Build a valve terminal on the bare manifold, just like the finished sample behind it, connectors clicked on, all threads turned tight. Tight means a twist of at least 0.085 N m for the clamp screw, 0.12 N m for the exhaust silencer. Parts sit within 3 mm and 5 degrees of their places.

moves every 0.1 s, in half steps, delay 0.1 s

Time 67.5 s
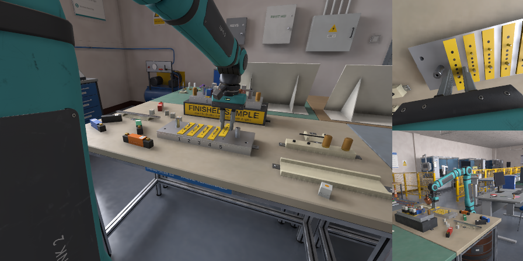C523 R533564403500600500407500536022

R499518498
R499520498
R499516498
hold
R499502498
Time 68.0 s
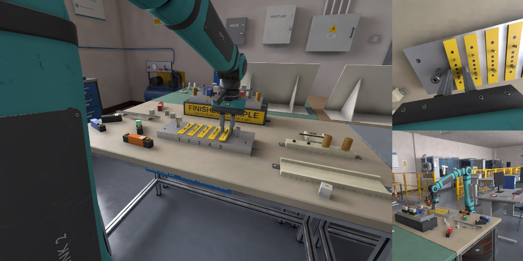C523 R533568403500600500407500536022

hold
hold
R499502498500500500510
R499502498500500500507
hold
hold
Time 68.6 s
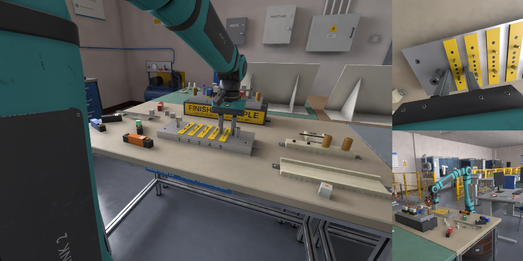C523 R533569402500600500407500536029

R500484500
R500460500500502500500
R494434500500506500500
R483422500500510500500
R455432507502518499500
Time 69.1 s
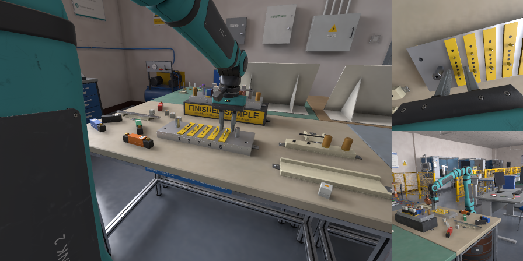C523 R533562403500600500408500538029

R418454516502528499500
R383476523500538500500
R364490528500548500500
R359496529501554502511
R356498528501558502500
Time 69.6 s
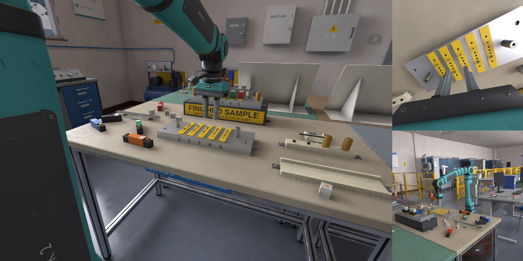C523 R511554407501600501421501561029

R356498528500558503500
R356498529499558501500
R357500530500558503500
R357500528502558501500
R356498528502558501500
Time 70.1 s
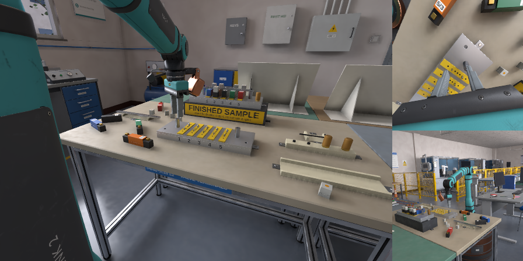C523 R480554414501600500455500589040

R356498528499556502500
R357498529499556502500
R357500529500558502500
R358498528502558502500
R358500529500558502500
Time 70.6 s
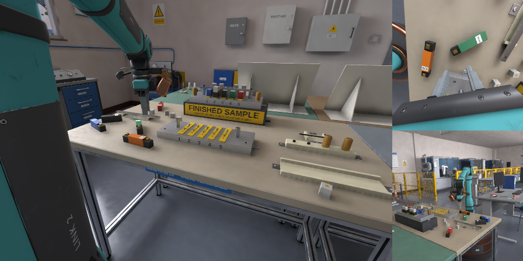C523 R448554420501600500498500600040

R357498530500558502500
R356500529500558502500
R357502528500556502500
R360506528501556502500
R367518528501552502500
